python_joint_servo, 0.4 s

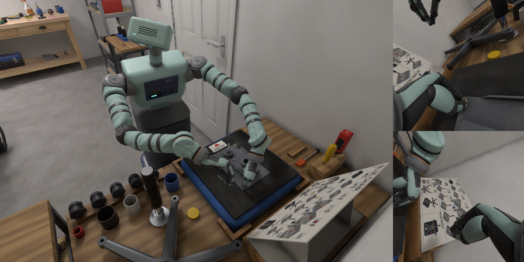R joints 86 23 -37 59 56 -44 0, 787 15 244, 57 12 -81, 53 71 47, 0, tips 10 36 103, 18 41 105, 3 42 105. L joints 87 39 -68 44 122 -53 -12, 737 136 90, -5 -16 -99, -77 64 -6, 0, tips 12 -30 105, 14 -50 106, 5 -37 58. Torso joints 124. Base. Camera 1144 -261 839, -70 32 -64, 44 90 -3
right.servo_j([1.496, 0.404, -0.649, 1.027, 0.980, -0.764, 0.007])
right.gripper.move(0.000)
right.move_thumb(0.010, 0.036, 0.103)
right.move_index(0.018, 0.041, 0.105)
right.move_middle(0.003, 0.042, 0.105)
left.servo_j([1.527, 0.677, -1.189, 0.766, 2.131, -0.926, -0.217])
left.gripper.move(0.000)
left.move_thumb(0.012, -0.030, 0.105)
left.move_index(0.014, -0.050, 0.106)
left.move_middle(0.005, -0.037, 0.058)
torso.move(0.124)
base.move(0.000, 0.000, 0.000)

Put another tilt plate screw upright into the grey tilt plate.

right.move_index(0.018, 0.039, 0.105)
right.move_middle(0.003, 0.042, 0.104)
left.servo_j([1.527, 0.677, -1.189, 0.765, 2.131, -0.927, -0.217])
left.gripper.move(0.005)
left.move_thumb(0.012, -0.028, 0.105)
left.move_index(0.014, -0.053, 0.106)
left.move_middle(0.005, -0.037, 0.059)
